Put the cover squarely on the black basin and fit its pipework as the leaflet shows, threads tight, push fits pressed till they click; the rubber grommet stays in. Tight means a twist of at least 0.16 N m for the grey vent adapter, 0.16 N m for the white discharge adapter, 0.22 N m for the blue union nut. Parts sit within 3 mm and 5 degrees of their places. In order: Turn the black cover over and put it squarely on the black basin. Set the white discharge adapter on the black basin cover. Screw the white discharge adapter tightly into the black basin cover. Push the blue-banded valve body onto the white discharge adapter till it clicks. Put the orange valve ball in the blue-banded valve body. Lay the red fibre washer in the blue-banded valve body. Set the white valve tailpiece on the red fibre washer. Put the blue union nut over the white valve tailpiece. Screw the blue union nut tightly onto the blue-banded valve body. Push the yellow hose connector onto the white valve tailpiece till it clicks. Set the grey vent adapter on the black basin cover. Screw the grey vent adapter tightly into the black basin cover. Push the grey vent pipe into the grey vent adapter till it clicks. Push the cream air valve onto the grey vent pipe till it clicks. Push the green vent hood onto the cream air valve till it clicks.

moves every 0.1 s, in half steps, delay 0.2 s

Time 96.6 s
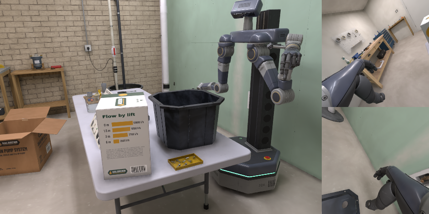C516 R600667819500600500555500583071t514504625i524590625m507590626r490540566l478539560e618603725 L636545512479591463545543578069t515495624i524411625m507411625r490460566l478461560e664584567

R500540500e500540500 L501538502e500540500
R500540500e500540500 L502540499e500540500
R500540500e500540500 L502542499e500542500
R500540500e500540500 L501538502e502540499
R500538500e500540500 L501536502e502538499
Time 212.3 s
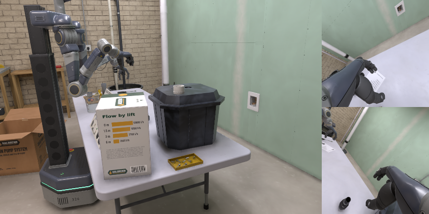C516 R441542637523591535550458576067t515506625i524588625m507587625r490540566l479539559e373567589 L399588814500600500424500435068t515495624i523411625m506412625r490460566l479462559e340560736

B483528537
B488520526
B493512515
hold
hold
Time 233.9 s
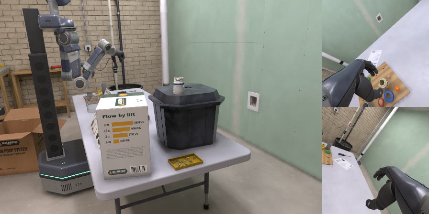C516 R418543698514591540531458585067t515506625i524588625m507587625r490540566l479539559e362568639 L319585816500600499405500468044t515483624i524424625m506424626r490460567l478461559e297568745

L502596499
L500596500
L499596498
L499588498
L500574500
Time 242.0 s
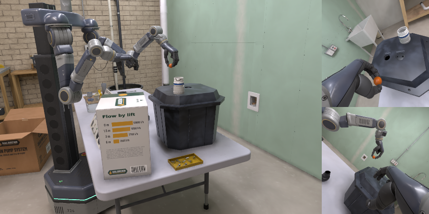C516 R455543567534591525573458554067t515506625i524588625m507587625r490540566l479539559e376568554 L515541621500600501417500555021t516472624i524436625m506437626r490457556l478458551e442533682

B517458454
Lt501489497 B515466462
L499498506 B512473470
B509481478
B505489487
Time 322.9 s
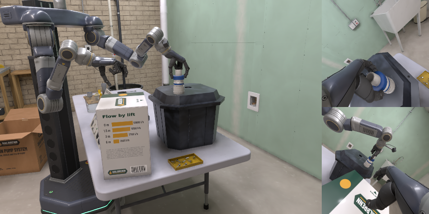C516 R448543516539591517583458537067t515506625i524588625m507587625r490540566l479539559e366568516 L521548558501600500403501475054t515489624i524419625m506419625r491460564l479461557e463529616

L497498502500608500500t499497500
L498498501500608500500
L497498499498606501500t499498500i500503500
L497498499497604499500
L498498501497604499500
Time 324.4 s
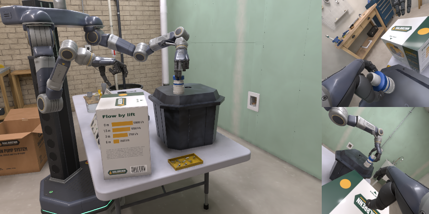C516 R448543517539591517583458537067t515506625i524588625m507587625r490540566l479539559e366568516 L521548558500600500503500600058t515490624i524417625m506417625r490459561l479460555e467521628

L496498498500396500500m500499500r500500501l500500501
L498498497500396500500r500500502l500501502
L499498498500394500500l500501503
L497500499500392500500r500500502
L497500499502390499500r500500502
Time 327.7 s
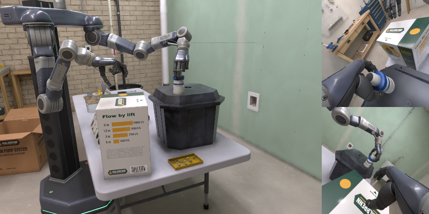C516 R448543516539591517583458537067t515506625i524588625m507587625r490540566l479539559e366568516 L521548558500600500519500598056t515488625i524417625m506418626r490459561l478460555e469517623

L497496499500402500500t500502500m500499500r500500502l500500501
L497498499499398498500l500500502
L497498499499396498500r500500502l501501503
L497498499500394500500r500500502
L499498498500394500500r500500502l501501502e503498460
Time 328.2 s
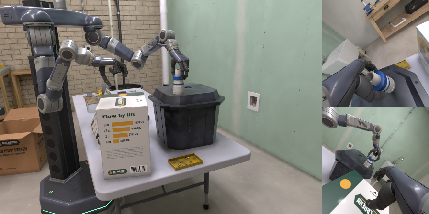C516 R448543517539591517583458537067t515506625i524588625m507587625r490540566l479539559e366568516 L521549559500600500436500577062t516492625i524415625m506415625r490459563l478460557e462531633

L499498498500392500500r500500502
L499498498500390500500l500500501
L497498499500410500500t499494500i500507500m500508500r500501501
L498498501502454499500t499489500i500511500m500511500
Lt500499500i500501500m500501500
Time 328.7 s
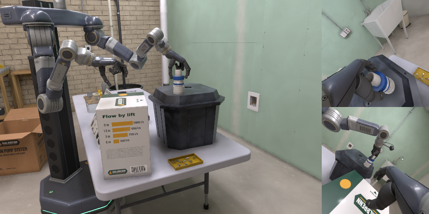C516 R448543516539591517583458537067t515506625i524588625m507587625r490540566l479539559e366568516 L521549558501600499401501487061t516492625i524415625m506415626r490459566l479461559e462532621

L497498502501500502500t501497499i500499499m500500499r500500498l500500499
Li499498500r500500497l500500497
Lt500495500i500502500m500502500r500500497
Li500503500m500503500r500500497l501500497
Lr500499498l500499498
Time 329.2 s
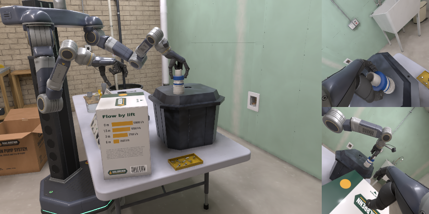C516 R448543517539591517583458537067t515506625i524588625m507587625r490540566l479539559e366568516 L521548558501600500403501475055t515488624i524418625m506419625r490460564l479461558e462530616

hold
Lr500499499
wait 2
L498498501500546500500e501508539
L498498501500592500500
L497498502500608500500
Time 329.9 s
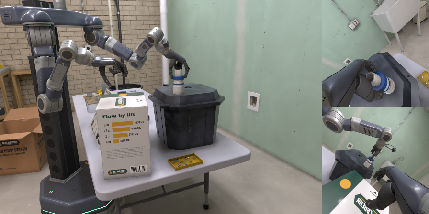C516 R448543516539591517583458537067t515506625i524588625m507587625r490540566l479539559e366568516 L521548558500600500402500480054t515488625i524419625m506419626r490459561l478460555e462530616

L498498501498608501500
L498498501498608501500e502494544
L498498501497606499500
L498498501497604499500
L499498503498602501500
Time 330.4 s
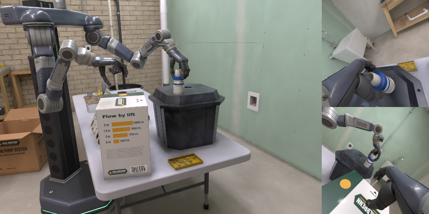C516 R448543517539591517583458537067t515506625i524588625m507587625r490540566l479539559e366568516 L521548558500600501432500573054t516488625i524419625m506419626r490459561l478460555e462532632

L498498501500598500500
L498498501500590500500
L497498502500574500500t499497500i500502500m500502500
L497498502499542498500t500499500i500501500m500501500
L497498502499502498500t500501500i500499500m500499500
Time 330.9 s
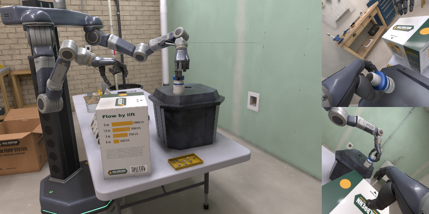C516 R448543516539591517583458537067t515506625i524588625m507587625r490540566l479539559e366568516 L521548558499600500515500599054t516488625i524418625m506419626r490459561l478460555e467520626

L497498502500458500500t500503500i500497500m500497500
L498500504500428500500t500503500i500496500m500497500e483554551
L497500502500412500500i500498500
L497498499500404500500i500499500m500498500r500500502l500500502
L497498499500398500500
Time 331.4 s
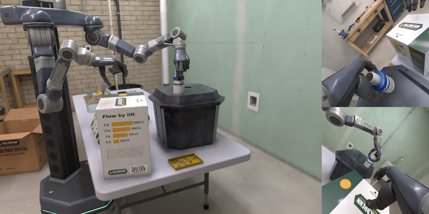C516 R448543517539591517583458537067t515506625i524588625m507587625r490540566l479539559e366568516 L521549559500600500488500599060t515491625i524415625m506416626r490459561l478460555e466523629

L497498499500396500500
L497498499500396500500r500500502l500500501
L498498497500394500500l500500501e503498460
L499498498500390500500r500500502
L500500500500390500500l501500501
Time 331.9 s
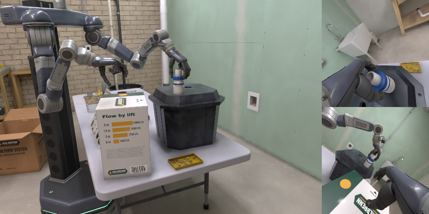C516 R448543517539591517583458537067t515506625i524588625m507587625r490540566l479539559e366568516 L521548559500600500411500546062t515491625i524415625m506415626r490459564l478460557e462532632

L497498499502412499500t500494500i500508500m501508500r500501502l501501502
L496498500502454499500t500490500i500511500m501511500
Lt499490500i500505500m500505500
Lt500500499i499500500m500501499
L497500502501500502500t500498500i499501500m499502499r500500498l500500498
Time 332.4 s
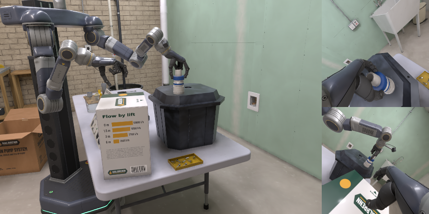C516 R448543516539591517583458537067t515506625i524588625m507587625r490540566l479539559e366568516 L521548558501600500403501475053t515488625i525420626m507420626r490460566l479461560e463529617

Lr500500497
Lt500497500l500500497
L498500504500522500500r500500497e502502522
L498500504500564500500l500499498
L498500501500596500500r499499498
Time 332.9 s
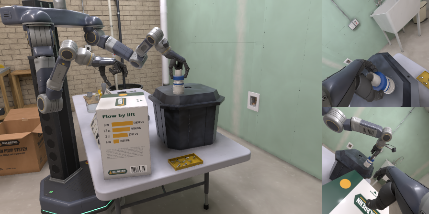C516 R448543516539591517583458537067t515506625i524588625m507587625r490540566l479539559e366568516 L521548558501600500403501478054t516488625i524419626m506419626r491460563l479461557e463529617

L498500501500608500500
L498498501498610501500e498502556
L498498501498608501500
L499498503498606501500
L499498503498604501500
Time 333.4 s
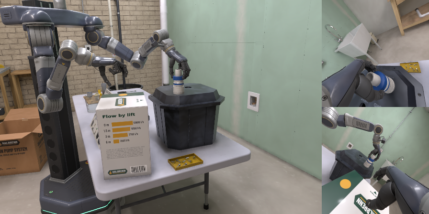C516 R448543517539591517583458537067t515506625i524588625m507587625r490540566l479539559e366568516 L521549558500600500423500564054t516488625i524419626m506419626r490459561l478460556e462532632

L498498501497602499500t498498500m501502500r500499499l501500499
L498498501497594499500
L498498501500588500500
L497498502500562500500t499499500i500501500m500501500
L497498502497526499500t501500500i499500500m499500500r500500501l500500501
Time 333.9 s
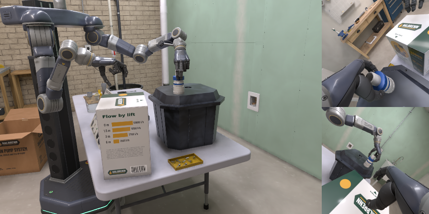C516 R448543517539591517583458537067t515506625i524588625m507587625r490540566l479539559e366568516 L521549558500600500506500600054t516488625i524418626m506419626r490459560l479460555e467522629

L497498502500484500500t501502500i500498500m499498500
L497498502500444500500t501503500i500497500m500497500e487544546
L498498501500420500500t500503500
L498500501500408500500
L497500499500402500500i500499500m500498500r500501502l500501501e470558517
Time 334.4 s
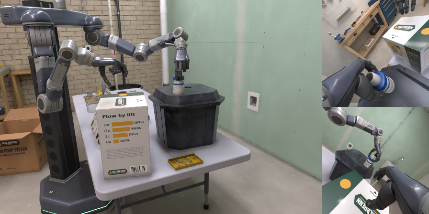C516 R448543517539591517583458537067t515506625i524588625m507587625r490540566l479539559e366568516 L521549559500600500498500600059t516491625i524416626m506416626r490459561l478460556e467520628

L496498498500398500500t499500500r500500502l500501502
L496496498500396500500r500500502l500501502
L497498499500394500500r500500502
L499498498500392500500r500500502l501500502
L499498498502390499500
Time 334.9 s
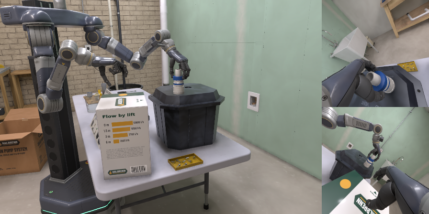C516 R448543517539591517583458537067t515506625i524588625m507587625r490540566l479539559e366568516 L521548558500600500417500556062t515492625i524415626m506414626r490459564l478461558e461533632

L497498499502392499500t500499500i500501500m501503500r500500501
L497498499502428499500t500491500i500510500m501511500
L498498501503472501500t500490500i500511500
L498500504t500501499i500504499m500506499
Lt500499500i499500500m499502499
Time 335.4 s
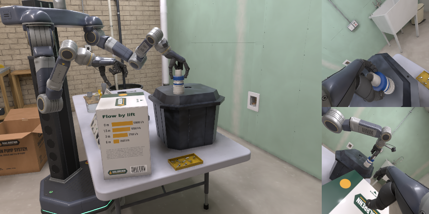C516 R448543516539591517583458537067t515506625i524588625m507587625r490540566l479539559e366568516 L521548558501600500403501476054t515489625i524420626m507420626r490459566l479461559e462531616

Lt500496500m499502499r500500498l500500498
Lr500500497
L497500502500504500500t499495499i500502499m500503499l500500497
L498500501500538500500i500503499r500500497e502508532
L498500501500580500500r500499498l500499498
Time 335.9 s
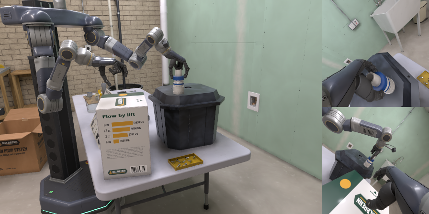C516 R448543516539591517583458537067t515506625i524588625m507587625r490540566l479539559e366568516 L521548558501600500403501476054t516489625i523420626m506420626r490459563l479461557e462530615

L497500502498604501500
L498498504498610501500
L498498504500608500500e502494548
L498498501500604500500
L499498503498604501500
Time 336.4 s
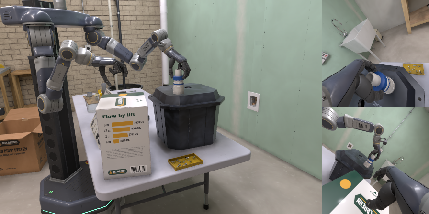C516 R448543517539591517583458537067t515506625i524588625m507587625r490540566l479539559e366568516 L521549558500600500416500554054t516489624i524420625m506420625r490459561l478460555e461534629

L499498503498604501500
L499498503498600501500
L499498503498592501500
L499498503498580501500t498497500i500502500m500503500
L498498501500548500500t499499500i500501500m500501500
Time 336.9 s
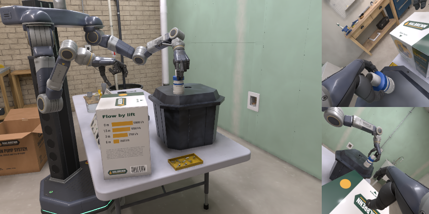C516 R448543516539591517583458537067t515506625i524588625m507587625r490540566l479539559e366568516 L521549558500600500497500600054t516489624i524420625m506420625r490459561l478460555e466525629

L498498501500512500500t500501500i500499500m500499500
L499498503500468500500t500502500i500498500m500498500
L498498504500432500500t500503500i500496500m500496500
L497498502500414500500e475560554
L497500499500404500500
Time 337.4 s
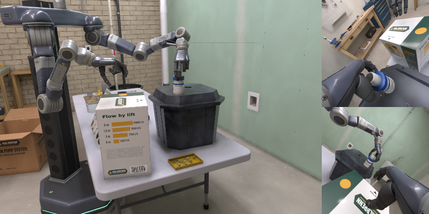C516 R448543516539591517583458537067t515506625i524588625m507587625r490540566l479539559e366568516 L521549558500600500508500600058t516490624i524417625m506418625r490459561l478460555e468519624

L496498498500400500500t499500500i500499500m500499500r500500502l500500502
L496498498499398498500m500499500
L497498499499396498500r500500502
L497498499500392500500r500500502l500500501
L497498499501390502500l500500501e508486445
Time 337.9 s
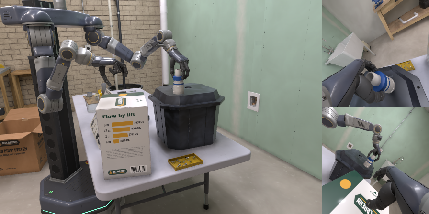C516 R448543517539591517583458537067t515506625i524588625m507587625r490540566l479539559e366568516 L521549558501600500425501566062t515492624i524415625m506415625r490459563l478460557e462532633

L499498498500390500500r500500502
L500498500502404499500t500493500i500506500m500506500r500501502l501501502
L497498499502446499500t500497500i500501500m500501500
Lt500495500i500502500m500501499r500500499l501501500
L498500504501498502500r500500497l500500498
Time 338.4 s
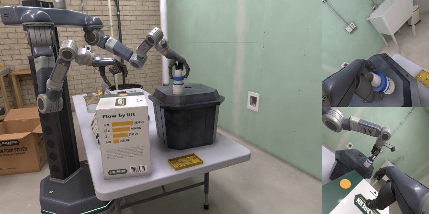C516 R448543516539591517583458537067t515506625i524588625m507587625r490540566l479539559e366568516 L521549558501600500402501478057t515490624i524418625m506418625r490459566l478460559e462530618

Lt500495500i499502500m500502500
L499498503r500500497l500500497
Li500502500m500502500l500499498
L499500503500514500500r500499498
L499500503500554500500t500495500
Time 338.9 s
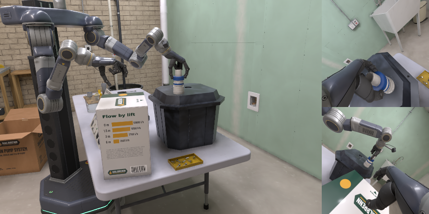C516 R448543516539591517583458537067t515506625i524588625m507587625r490540566l479539559e366568516 L521549558501600500403501476055t516488624i523419625m506418625r490460562l479461556e463529616

L499500503498592501500e497518570
L499500503498608501500t499495500
L499500503500608500500l501500499
L498498501499606498500
L498498501497606499500
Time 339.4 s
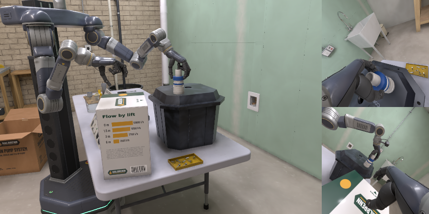C516 R447543517539591517583458537067t515506625i524588625m507587625r490540566l479539559e366568516 L521549558500600500410500543054t516488624i524419625m506419625r490459561l478460555e462532629

L501500502498606501500
L501498502497596499500t499497500
L500498500497560499500t499499500i500501500m500501500
L499498498497514499500t500501500i500499500m500499500
L498498501500460500500t499502500i500498500m500497500e492514517
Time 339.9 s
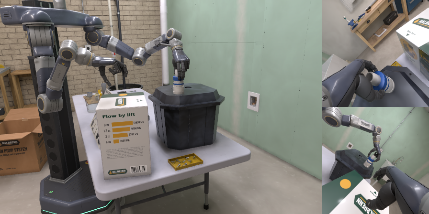C516 R448543517539591517583458537067t515506625i524588625m507587625r490540566l479539559e366568516 L521549558500600500479500598054t517488625i524419625m506418625r490459561l479460555e464527632

L498500501500418500500t499502500i500496500
L496500500500402500500t500502500
L496498500500398500500t500502500r500500501l500500501
L498498497500394500500t499501500m500499500r500500502l500501502
L498498497500392500500r500501503l500502503
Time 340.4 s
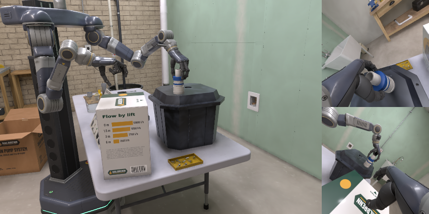C516 R448543517539591517583458537067t515506625i524588625m507587625r490540566l479539559e366568516 L521549559500600500430500571060t516491625i524415625m506416625r490459561l479460555e462531634

L497498499500392500500r500501503l500501503e509484435
L498498501502394499500t500498500i500503500m500502501r499501503l500500503
L497498499502428499500t500490500i500511500m500511501
L497498499500472500500t500497500i499502500m500501500
L499498503501494502500t500496500i499501500m500501499r500499498l500500498
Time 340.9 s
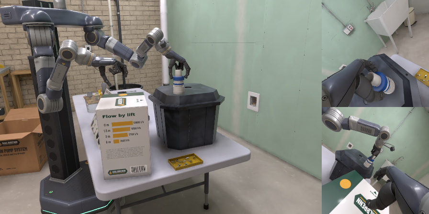C516 R448543516539591517583458537067t515506625i524588625m507587625r490540566l479539559e366568516 L521549558501600500402501481059t515491625i524417625m506416625r490460565l479461559e463530620

L497500502501500502500r500500497
L498500501500520500500t500495500i500502500m500502500l501500497
L498500501500544500500m500502500r500500497e500508538
L499498503500554500500r500499498l500499498
L499498503500554500500i500502500
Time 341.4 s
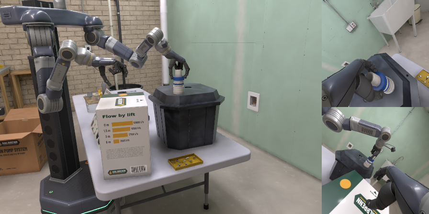C516 R448543516539591517583458537067t515506625i524588625m507587625r490540566l479539559e366568516 L521549558501600500401501486054t515488625i524419625m506419625r490460563l479461557e463529618

L499498503500538500500t499495499r500499499
hold
L498498501
hold
Lt498493500i500503500m500503500
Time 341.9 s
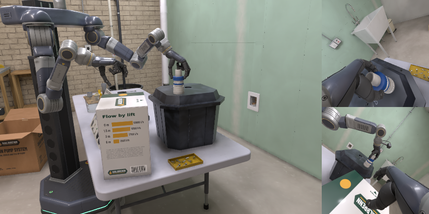C516 R448543516539591517583458537067t515506625i524588625m507587625r490540566l479539559e366568516 L521549558500600500402500518054t516488624i524420626m506419625r490459561l478460555e462531626

Lt499478497i499510499m500510498
Lt501460489i498519496m499519495r500500499l501500499
Lt504448480i498526494m499525492r500499498l501499498
L499498503r500499497
L499504503t504447479i497528493m500527491l500499498
L499510503r500499497l500500498
L499518503500502500500t504448478l500500498
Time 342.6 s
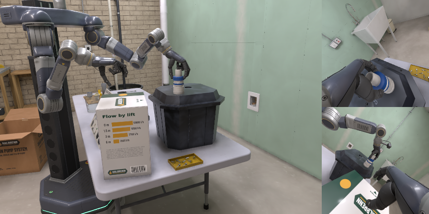C516 R447543516539591517583458537067t515506625i524588625m507587625r490540566l479539559e366568516 L521549558500600500402500518050t516486624i525421625m506420625r490458559l479459553e462532626

L499524503
L499524503501512502500
L502524503501526502500
L500524504501532502500
L500524504501534502500
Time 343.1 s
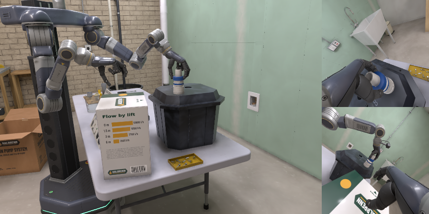C516 R447543517539591517583458537067t515506625i524588625m507587625r490540566l479539559e366568516 L521549558501600499403502525050t515486624i524422625m507420625r490457556l478459551e461532627

L500524504501536502500
L500524504501534502500e497504521
L500522504501522502500
hold
L502522503501502502500
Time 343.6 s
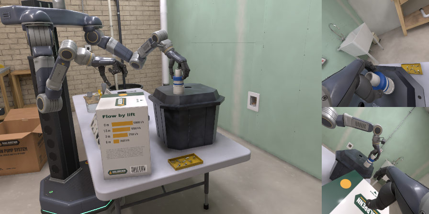C516 R447543517539591517583458537067t515506625i524588625m507587625r490540566l479539559e366568516 L521549558501600499416502554050t515486624i524422625m507421625r490457556l478459551e461533632

hold
hold
L500524504501510502500
L500524504501524502500
L502524503502530503500
L502522503501530502500
